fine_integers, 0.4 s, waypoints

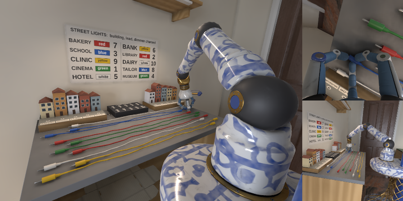R 552 -366 3, -2 -30 -95, 10 95 -30, 16, tips 0 -20 132, 13 7 132, -12 7 133. Base. Camera -44 341 279, 80 -55 -25, -56 -83 4
55154,-36648,254,-1612,-30954,4811,1640,0,-1981,13239,1288,727,13214,-1237,655,13268,0,0,0

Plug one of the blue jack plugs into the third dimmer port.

55156,-36639,939,-1610,-30948,4818,0,0,-442,12317,-567,-347,11645,628,-415,11590,11,-37,4
